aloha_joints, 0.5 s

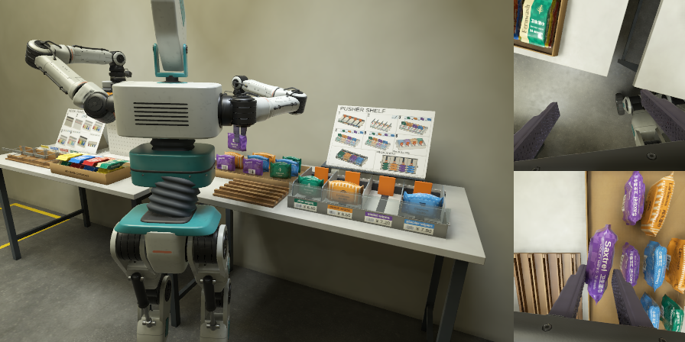R joints 91 41 -78 99 -88 102 0, 472 -192 200, 1 0 -100, 85 -53 1, 40. L joints -23 126 35 107 123 -87 34, 396 331 292, 0 0 -100, 0 -100 0, 128. Torso joints 361. Base. Camera -1085 -339 531, 95 4 -30, 5 -100 2
[-0.395, 2.191, 0.611, 1.872, 2.151, -1.520, 0.596, 1.00, 1.586, 0.714, -1.361, 1.720, -1.537, 1.779, -0.007, 0.31, 0.361, 0.000, 0.000, 0.000]

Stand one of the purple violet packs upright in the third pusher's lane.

[-0.394, 2.191, 0.610, 1.874, 2.150, -1.520, 0.598, 1.00, 1.543, 1.177, -1.288, 2.059, -1.460, 1.800, -0.155, 0.29, 0.361, 0.000, 0.000, 0.000]
